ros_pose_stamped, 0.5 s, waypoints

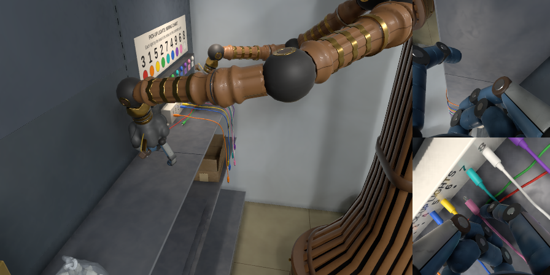R 852 -275 1028, 41 1 -91, -91 1 -41, 0, tips 0 27 137, 11 0 178, 0 -24 93, -10 0 178. L 796 376 1104, 0 -40 -92, 53 78 -34, 0, tips 0 -29 136, 54 0 178, 0 22 87, -54 0 178. Base. Camera 399 1190 1641, 24 -84 -48, -97 -24 -5
right_pose: {position: {x: 0.8516, y: -0.2751, z: 1.0280}, orientation: {x: -0.687, y: 0.696, z: -0.144, w: 0.152}}
right_gripper: {position: 0.0000}
right_thumb: {thumb_x: 0.0000, thumb_y: 0.0273, thumb_z: 0.1367}
right_index: {index_x: 0.0106, index_y: -0.0002, index_z: 0.1780}
right_middle: {middle_x: 0.0000, middle_y: -0.0241, middle_z: 0.0927}
right_ring: {ring_x: -0.0102, ring_y: -0.0003, ring_z: 0.1781}
left_pose: {position: {x: 0.7958, y: 0.3758, z: 1.1035}, orientation: {x: 0.267, y: 0.942, z: -0.194, w: 0.057}}
left_gripper: {position: 0.0000}
left_thumb: {thumb_x: 0.0000, thumb_y: -0.0290, thumb_z: 0.1362}
left_index: {index_x: 0.0540, index_y: 0.0002, index_z: 0.1784}
left_middle: {middle_x: 0.0004, middle_y: 0.0218, middle_z: 0.0866}
left_ring: {ring_x: -0.0542, ring_y: 0.0001, ring_z: 0.1785}
base: {forward: 0.0000, left: 0.0000, turn_left: 0.000}

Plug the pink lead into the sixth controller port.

right_pose: {position: {x: 0.8601, y: -0.2741, z: 1.0255}, orientation: {x: -0.687, y: 0.695, z: -0.147, w: 0.154}}
right_thumb: {thumb_x: 0.0000, thumb_y: 0.0336, thumb_z: 0.1244}
right_index: {index_x: -0.0043, index_y: -0.0007, index_z: 0.1691}
right_middle: {middle_x: 0.0000, middle_y: -0.0231, middle_z: 0.1036}
right_ring: {ring_x: 0.0038, ring_y: 0.0000, ring_z: 0.1691}
left_pose: {position: {x: 0.7956, y: 0.3755, z: 1.1037}, orientation: {x: 0.267, y: 0.942, z: -0.194, w: 0.057}}
left_thumb: {thumb_x: 0.0000, thumb_y: -0.0334, thumb_z: 0.1279}
left_index: {index_x: 0.0534, index_y: 0.0002, index_z: 0.1778}
left_middle: {middle_x: 0.0004, middle_y: 0.0218, middle_z: 0.0906}
left_ring: {ring_x: -0.0536, ring_y: 0.0001, ring_z: 0.1780}
base: {forward: 0.0001, left: 0.0000, turn_left: 0.000}
